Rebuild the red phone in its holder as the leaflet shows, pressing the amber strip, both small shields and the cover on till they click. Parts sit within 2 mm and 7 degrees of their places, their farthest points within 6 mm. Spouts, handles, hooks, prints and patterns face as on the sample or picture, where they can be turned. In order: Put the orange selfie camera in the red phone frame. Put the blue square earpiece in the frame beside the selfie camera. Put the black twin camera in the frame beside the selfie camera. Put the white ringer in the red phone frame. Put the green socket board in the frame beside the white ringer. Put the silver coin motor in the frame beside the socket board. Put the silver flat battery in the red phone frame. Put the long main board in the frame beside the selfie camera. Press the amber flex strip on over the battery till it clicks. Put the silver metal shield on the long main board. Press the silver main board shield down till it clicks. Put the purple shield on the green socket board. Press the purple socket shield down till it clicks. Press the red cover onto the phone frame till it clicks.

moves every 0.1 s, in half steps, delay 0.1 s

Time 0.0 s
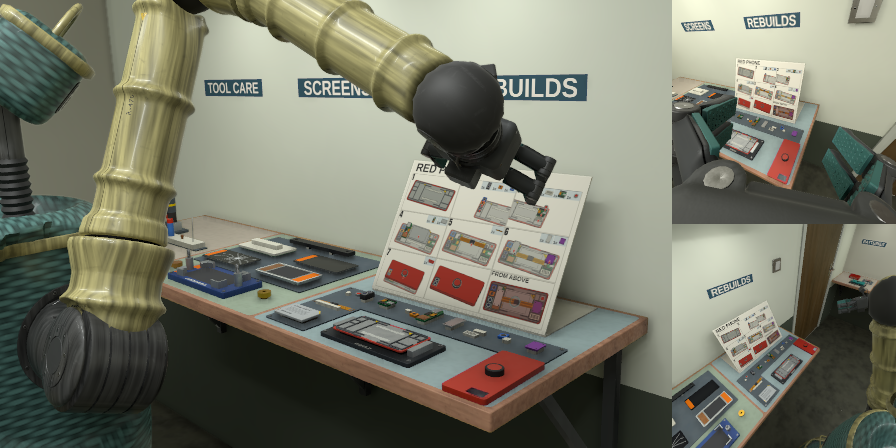C513 R549534474534540585581533452112e451467506

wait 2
R504502504
R508508510e502500498
R514514516500500502500e500498494
R520520520498502504500e502498492
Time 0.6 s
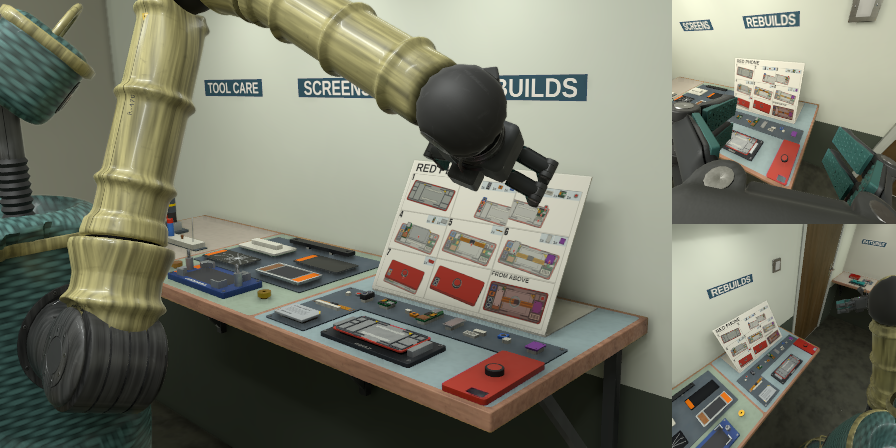C513 R551536476534540585581534452112e452467505

R524524526e502498494
R528530536498502504500e504498492
R532534542e504498490
R534536548498502504500e504496488
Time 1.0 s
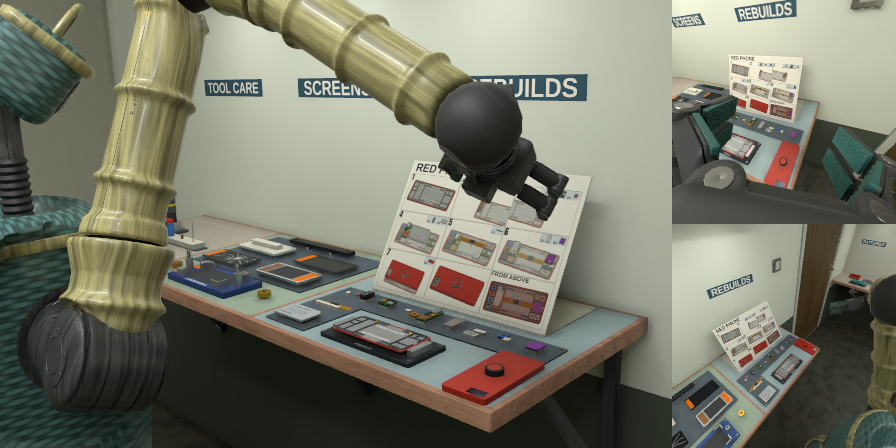C513 R557542483533542584579536451112e453466503

R534540556498504506500e504496488
R533542566498504506500e504496486
R533546574498504506500e504498484
R531548582498504506500e504498484
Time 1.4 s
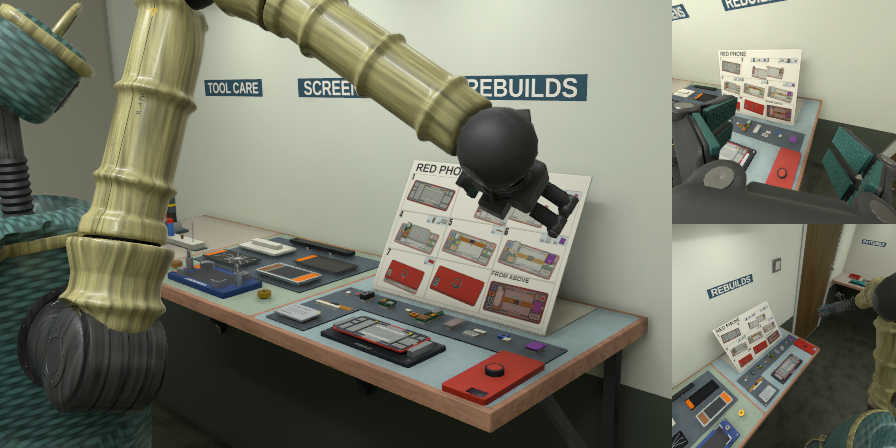C513 R564552497533545583577539449112e454465500

R527546590498504506500e504496484
R521544598498504506500e504496484
R515544604500504508500e504496482
R507542610500504508500e502496480
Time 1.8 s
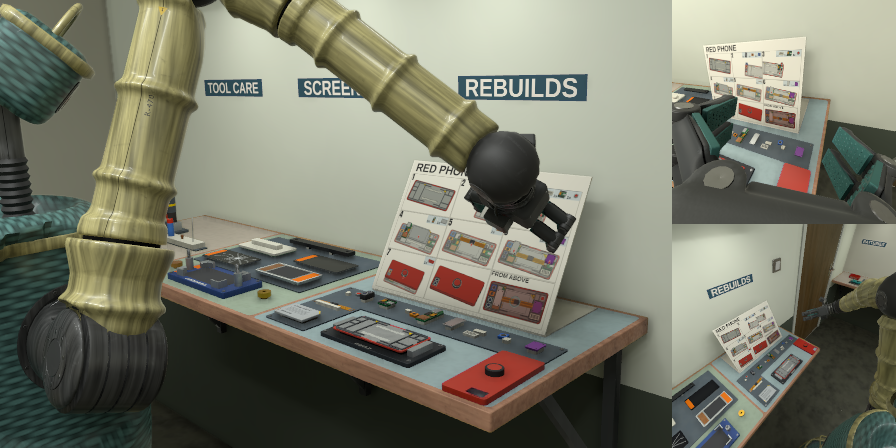C513 R569562518532548582573542447112e456465496

R499538614498504508500e500494480
R489532618498506508500e500494480
R481526620500506508500e500494478
R477522618500508508500e502494474
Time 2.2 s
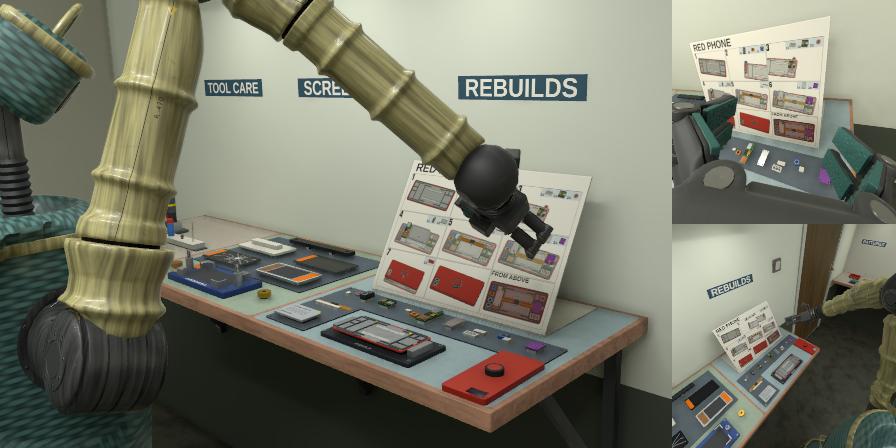C513 R568570544532551580568546443112e456464492

R475516612500514512500e504494470
R473510602502518514500e506494466
R473504586504522516500e508494460
R475502570504528518500e510496458
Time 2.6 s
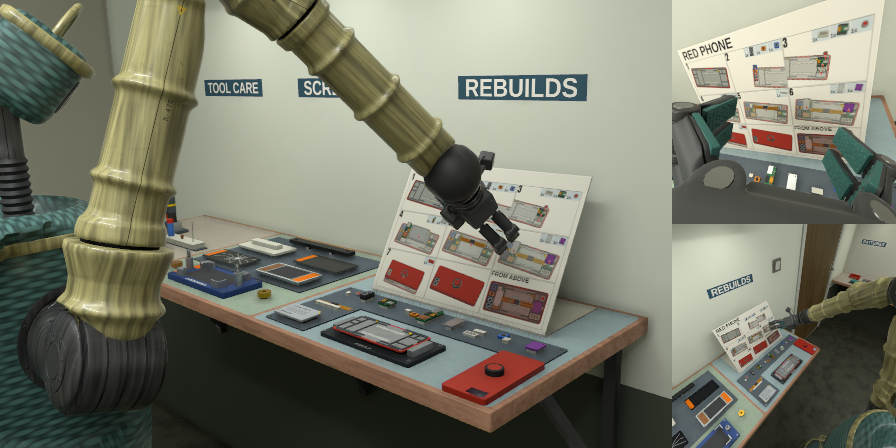C513 R562573566537553576556553436112e458462485

R478500552504530520500e512496458
R478500540502528520500e512498460
R478500528500526520500e512498462
R478502518498526518500e512500464
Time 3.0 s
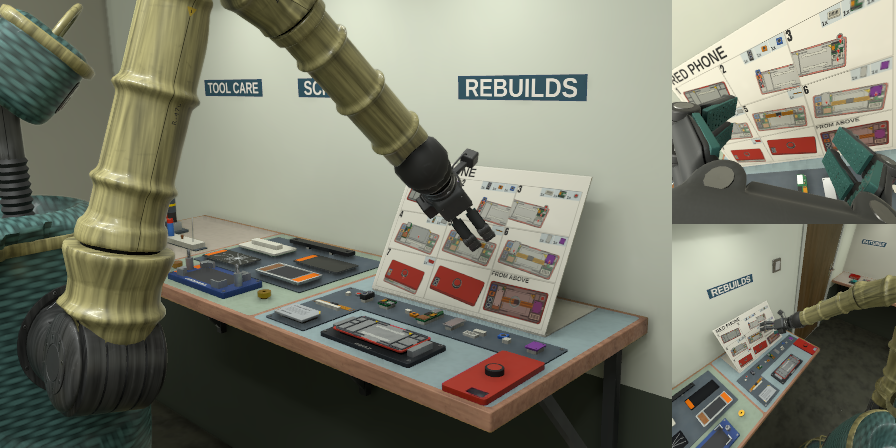C513 R558573575544559567532560427112e460462477

R476502512496524516500e512500466
R474504508494520516500e514500468
R474504504494518516500e514500472
R476504500494516514500
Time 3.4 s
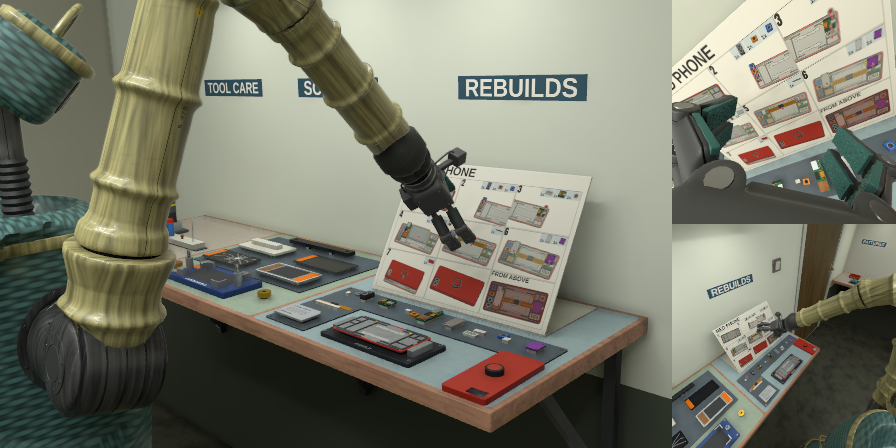C513 R552574577547567557512560421112e462462471

R476502498492514512500
R478502496492512510500
R480502496494510510500
R480502496494508508500
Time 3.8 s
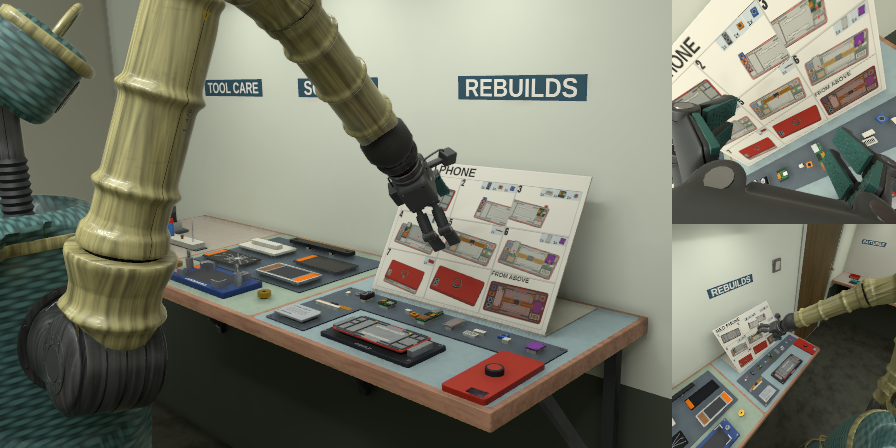C513 R547575576547574549499556417112e465462467

R484500496496506506500
R488500498496504506500
R492500498
R498500498500502502500
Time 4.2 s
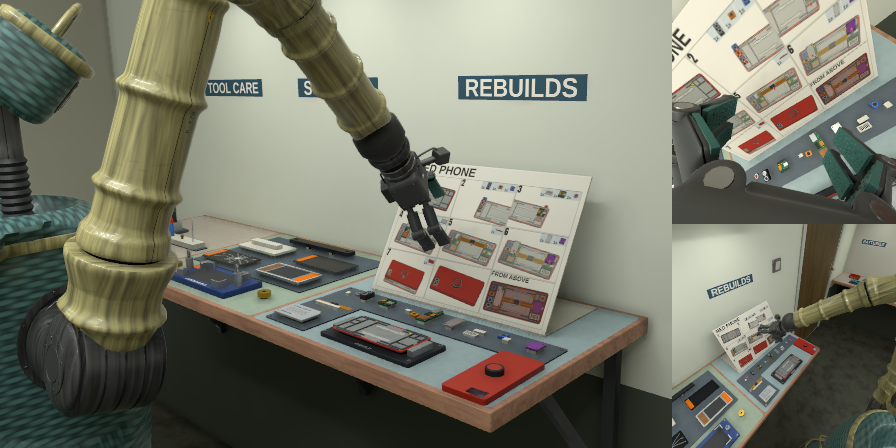C513 R545575575546577545494553415112e466462464

hold
hold
hold
hold
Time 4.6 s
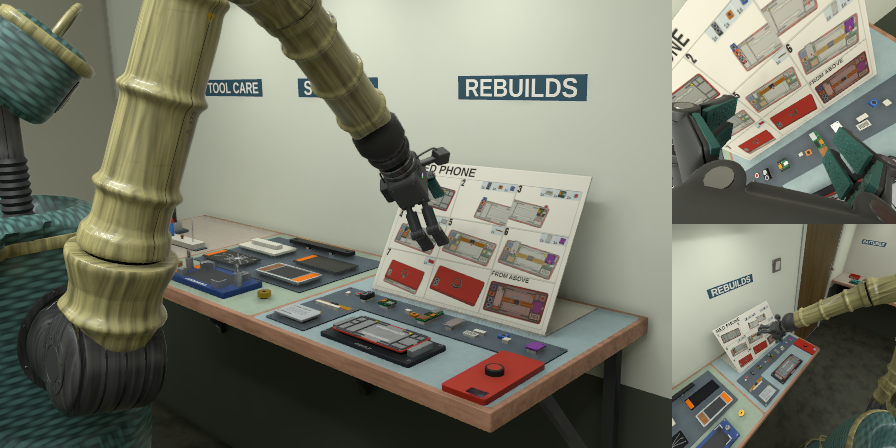C513 R545575575546577545493553416112e466462464

R498500502
R496504504500500502500
R494512506500502506500
R490516508500504510500e528510494
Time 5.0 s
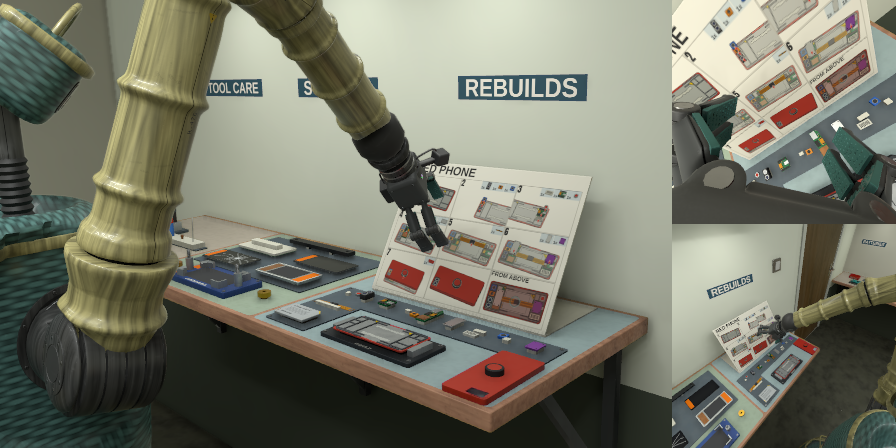C513 R544576575544578544492553416112e467463464

R486520512502506514500e540516488
R484524514502508516500e550520484
R482528514502508518500e558524482
R478528514502510522500e566528479
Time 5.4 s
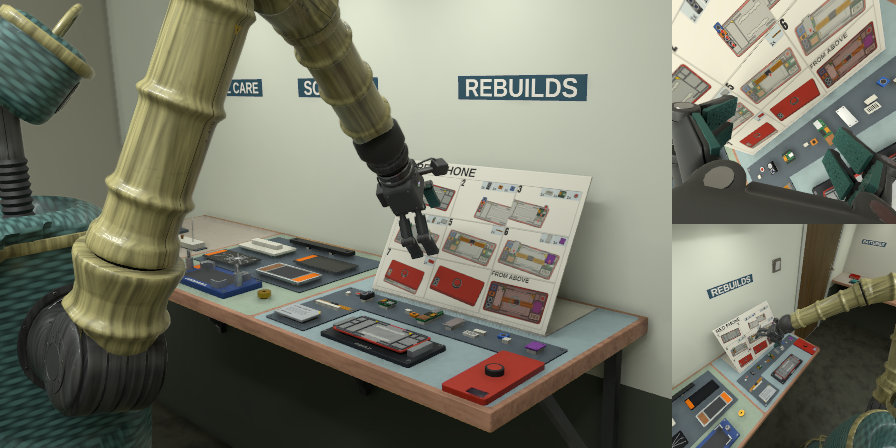C513 R541581578538582543481552417112e477467462

R476528514504512524500e572534477
R476528514502512526500e576542473
R476526510502512528500e580548471
R476522508502514528500e582554467
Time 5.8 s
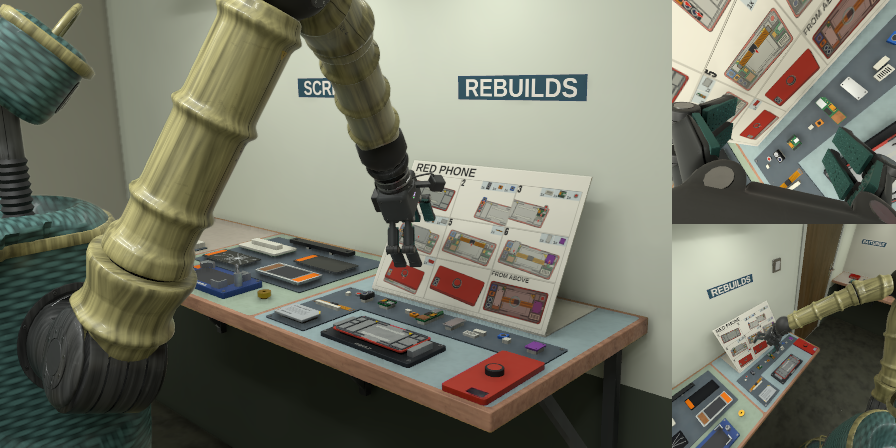C513 R535587581525588541463548420112e493475457

R478518504502516530500e582558465
R480516500502518530500e582564463
R484510496500518530500e578568459
R488506492500518528500e574572459
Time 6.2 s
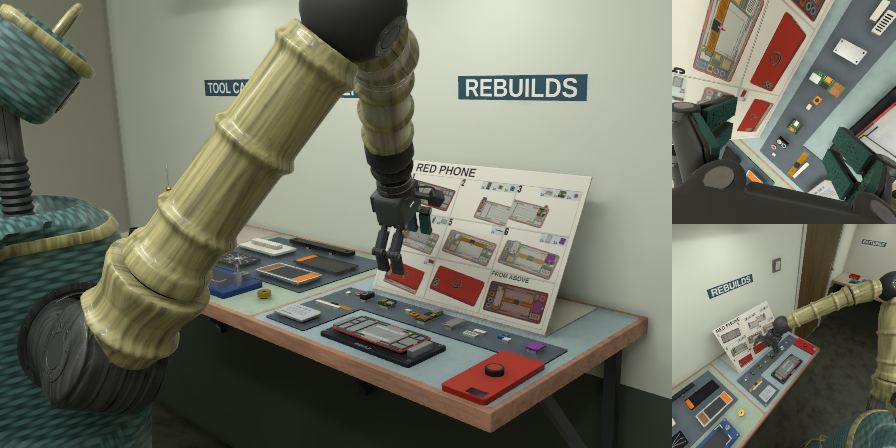C513 R531590581511592539443538427112e510488449

R492504486500520528500e568572457
R496502482500520528500e562572456
R500500478498518526500e556572458
R506498476498518524500e548570458
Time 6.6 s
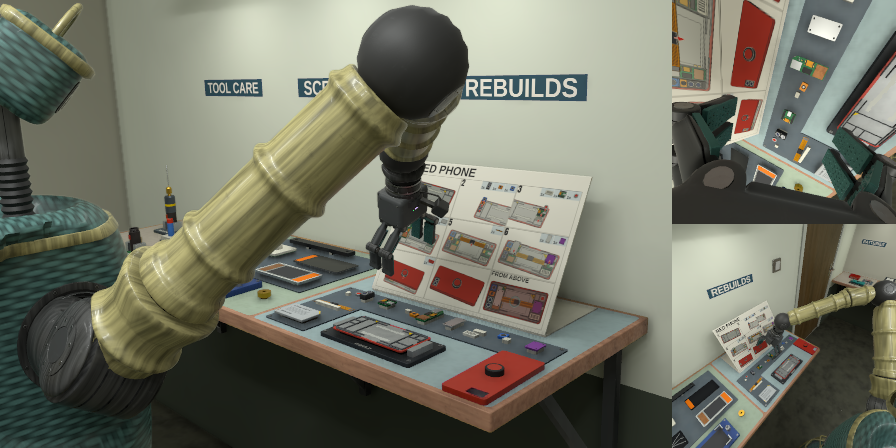C513 R530591577498593537427524436112e524503440

R508496474498518522500e542568460
R508494472498516520500e536564462
R510496472496514518500e528556466
R510496474496514518500e522548470
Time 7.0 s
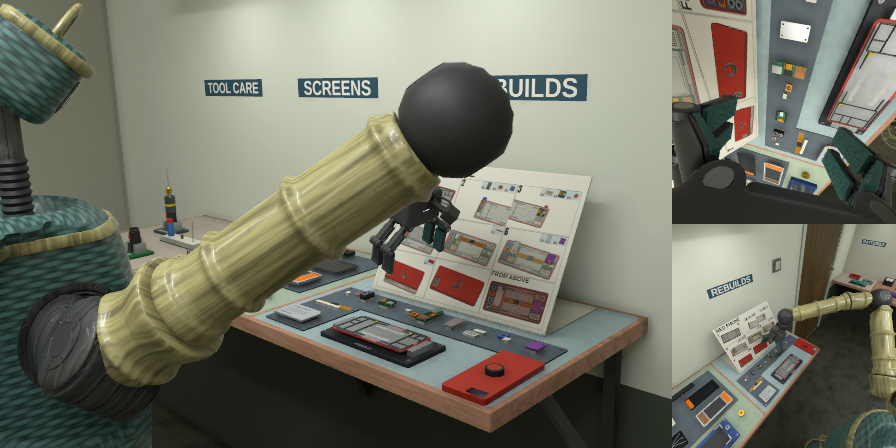C513 R532590571489593536417510446112e531517432

R510496476498512514500e518544472
R510496478498510510500e514536476
R508498482498508508500e510528480
R504498490498506506500e508520488
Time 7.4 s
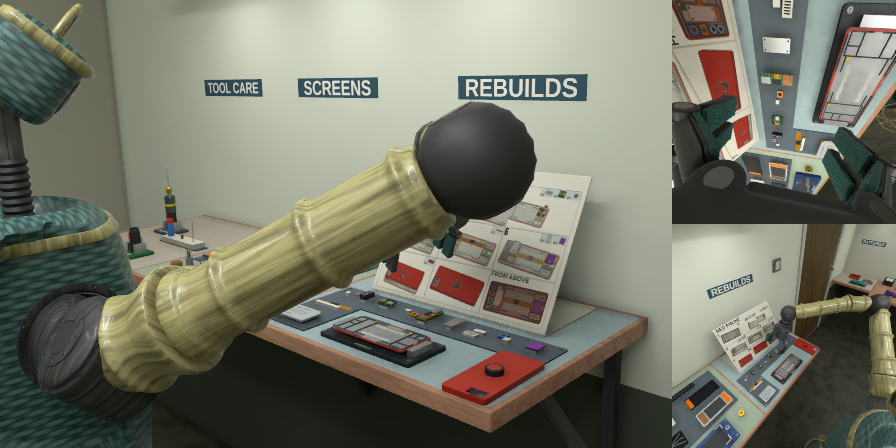C513 R535589566483592535412502453112e535525426

R500500494498502504500
R500500498
hold
hold
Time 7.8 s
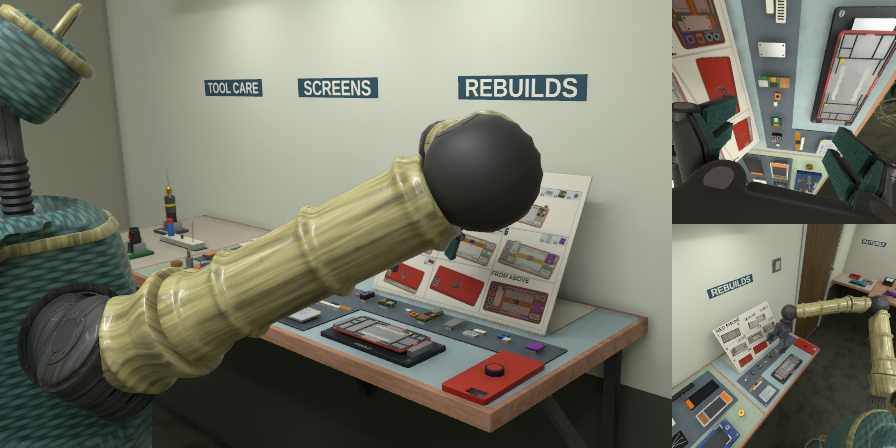C513 R535589565482592535411500454112e535527426

R498506506500500500460
R496516514500496500460
R494540530500490502460
R492562546500484502460
R492574554500480502460
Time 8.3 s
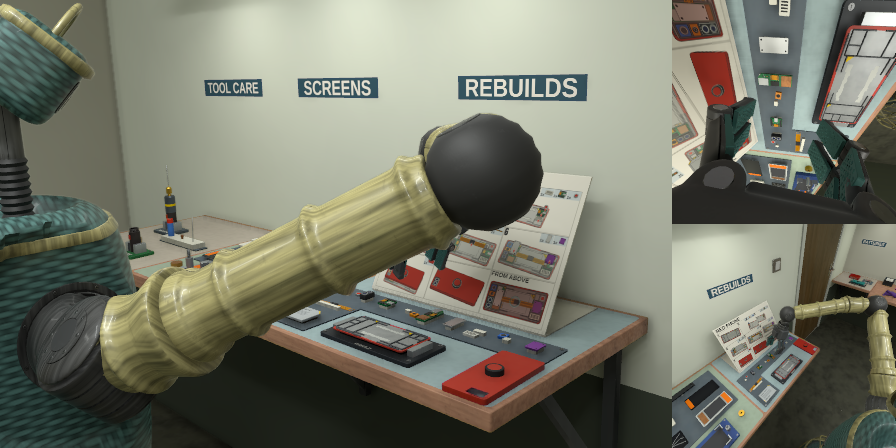C513 R534595570479592533414499449065e538528433

R492570550502482500464e528530558
R494552534502488500500
R496530518502494500500
R498516506
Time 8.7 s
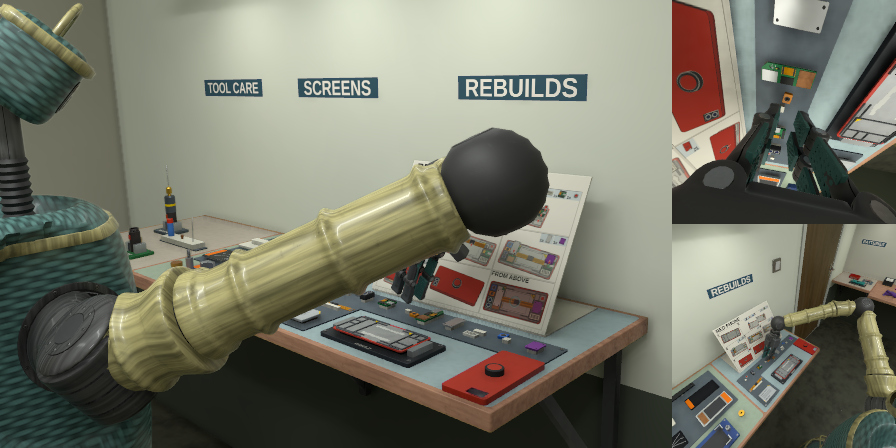C513 R532609579475592531420499440021e542533443

R498512502
R498510500
R498508500
R500504500
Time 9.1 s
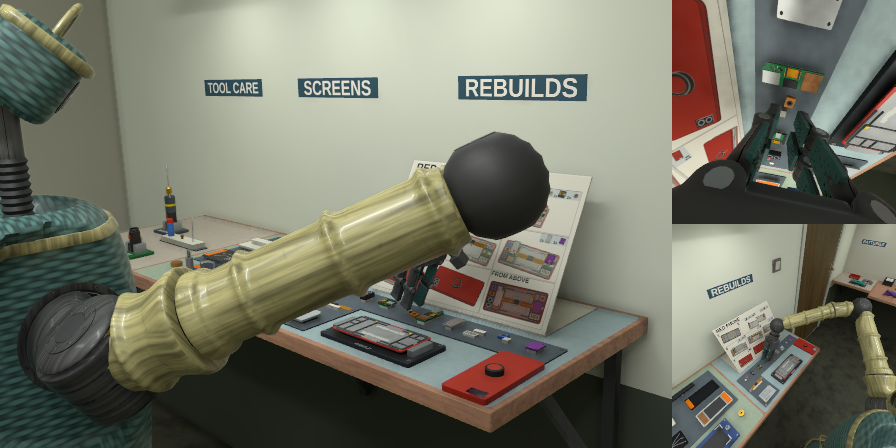C513 R532611579475592531420499440021e543533443

hold
hold
hold
R498506502
R500510502500498500500
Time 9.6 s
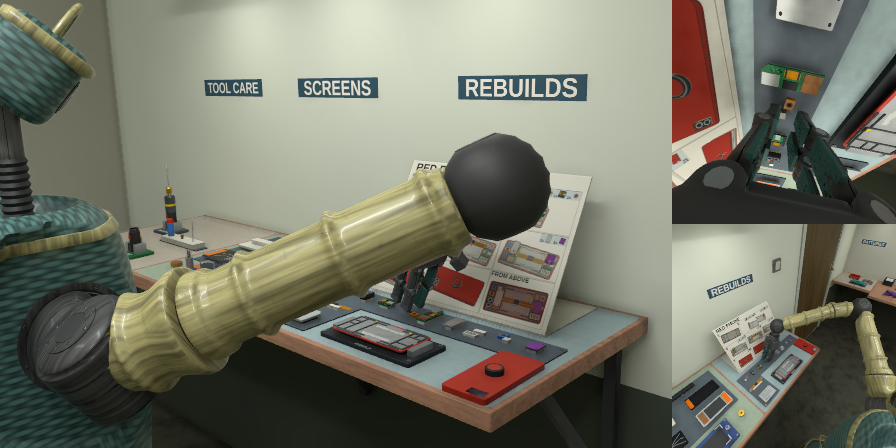C513 R532612579475591532420499440021e543534443

R500512502
R500510500
R498508500
hold
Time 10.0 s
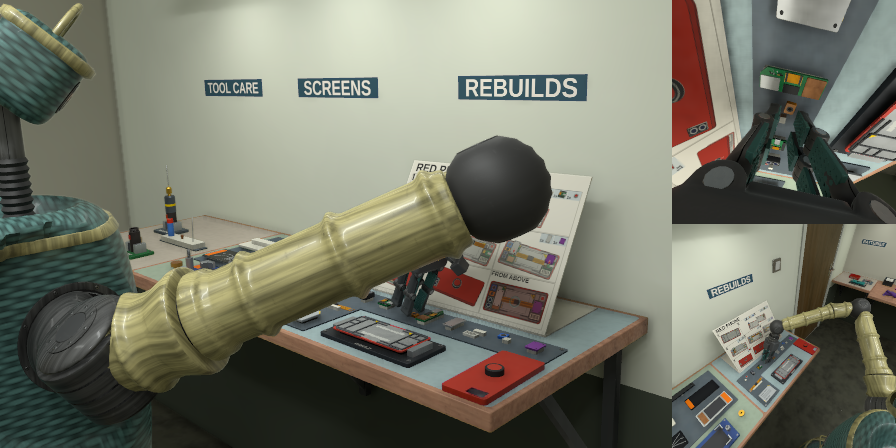C513 R532615579475591531421499439021e543534444

hold
R500500500500500500488
hold
hold
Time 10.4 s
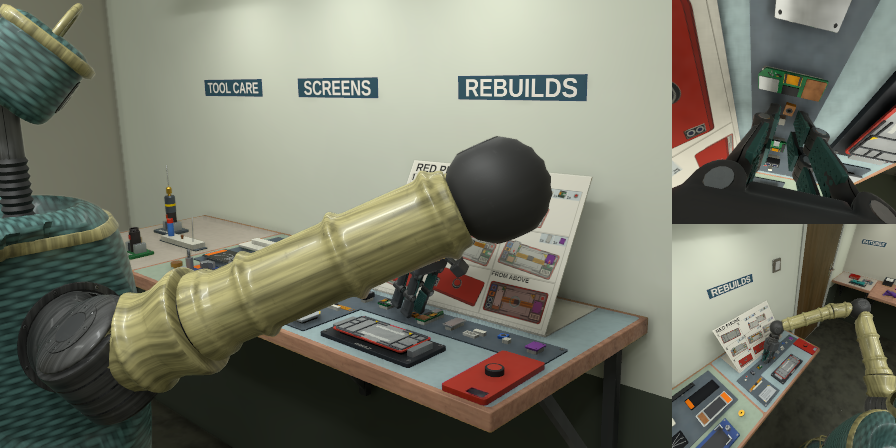C513 R532615579474591531421499439016e543534444

hold
hold
R500492500500500500497
R500484500
R498470500
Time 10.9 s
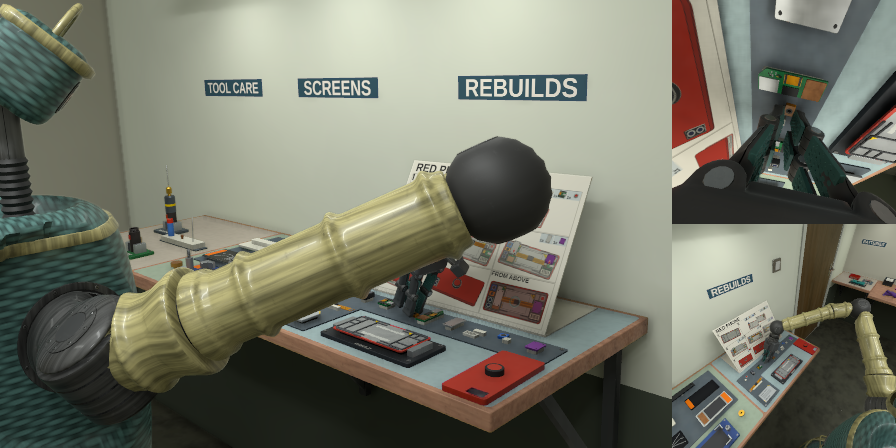C513 R532614579474591531421499439011e543534444

R492460498
R472466490500498500500
R450480478500496500500e492494476
R428492463500494500500e490494466
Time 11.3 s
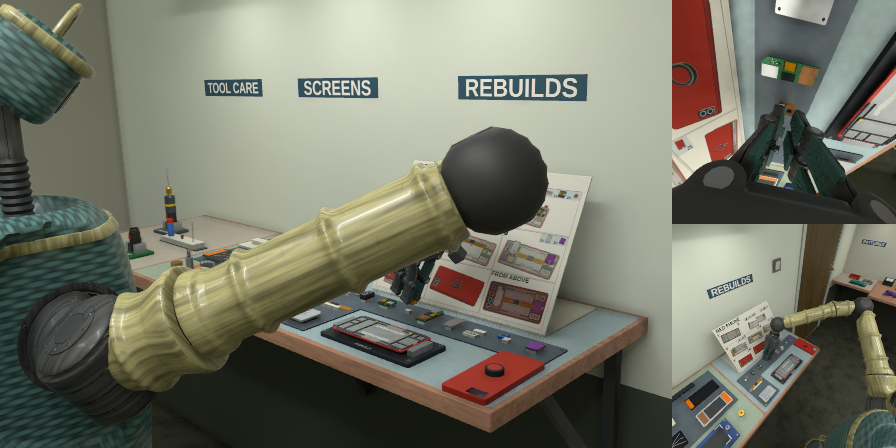C513 R528607577474591531421499438011e541531440

R412498453500492500500e488494462
R404498453500490500500e488492464
R412500457498492500500e490494470
R438504470498494500500
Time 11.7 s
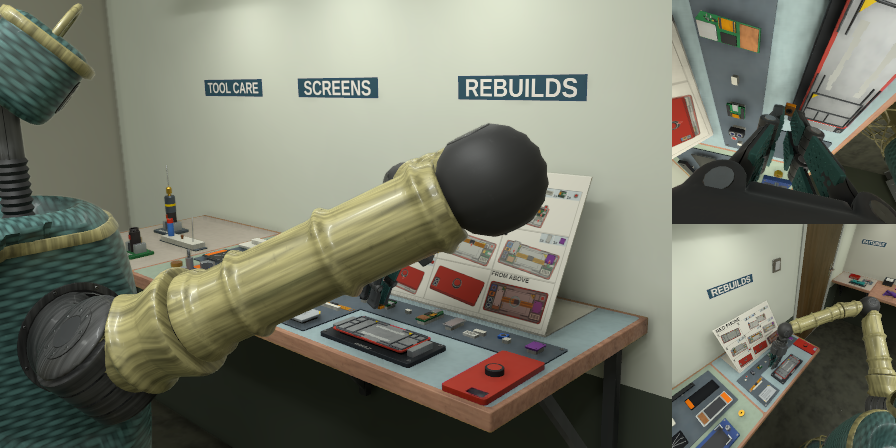C513 R510606568473591530425500434011e539529432

R466508482
R486508494500498502500
R494506498
R498504500
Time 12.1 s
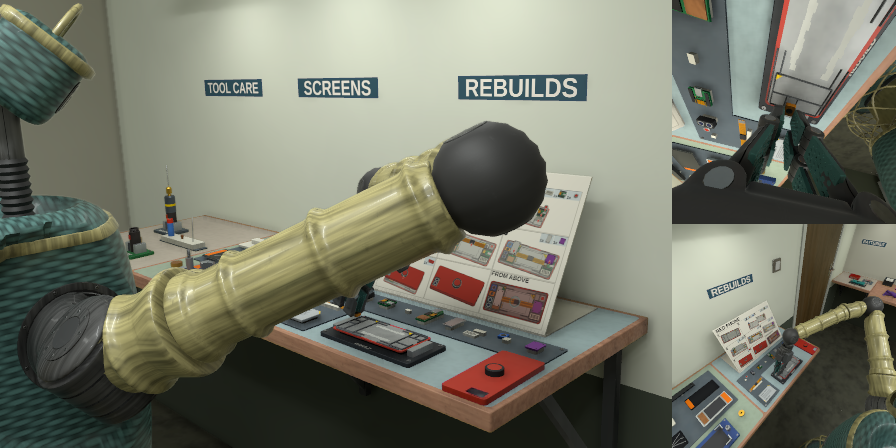C513 R503608564472592529427500432011e538529431

R500504502
hold
hold
hold
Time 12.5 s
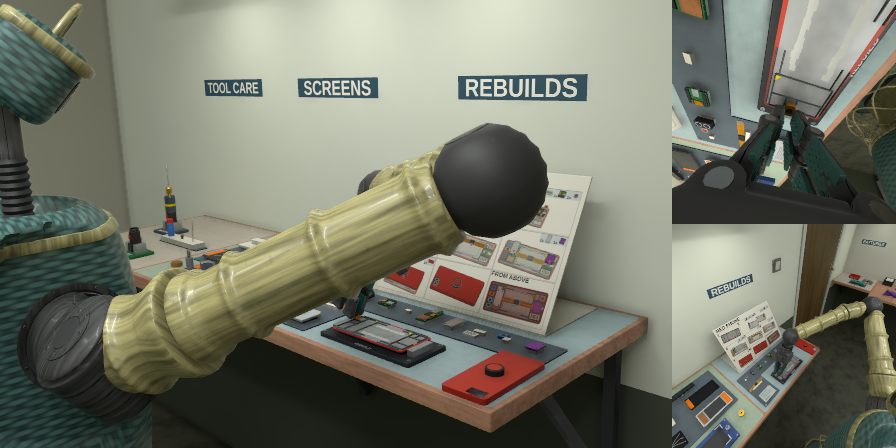C513 R503608564472591529427499432011e538530431

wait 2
R500504500
R500506500
R498508500
R498508500
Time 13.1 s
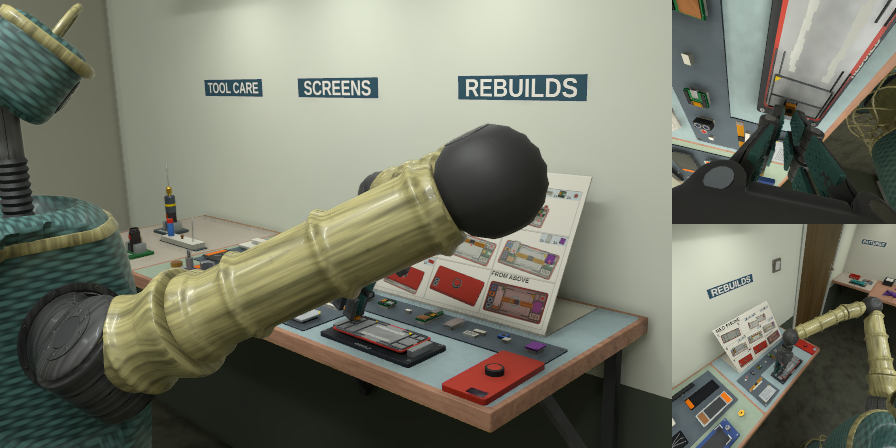C513 R503609564472591529427499432011e539530432

R500506500
R500504500
hold
R500502500500500500506
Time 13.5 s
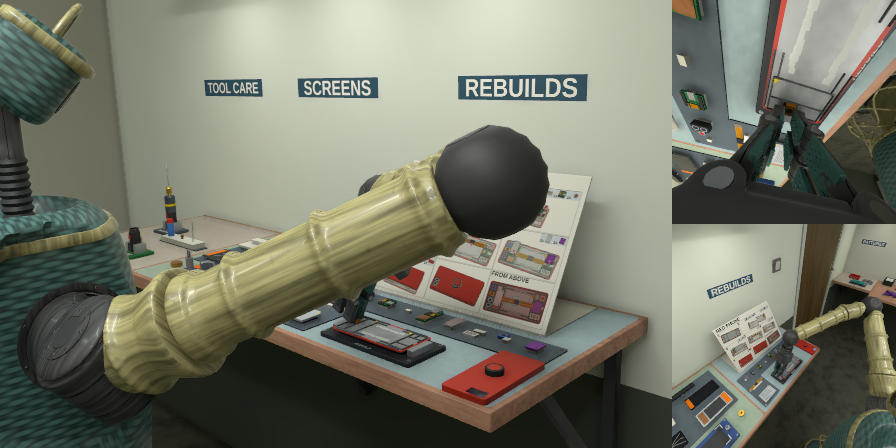C513 R503610564472591529427499432011e539530432

hold
hold
hold
hold
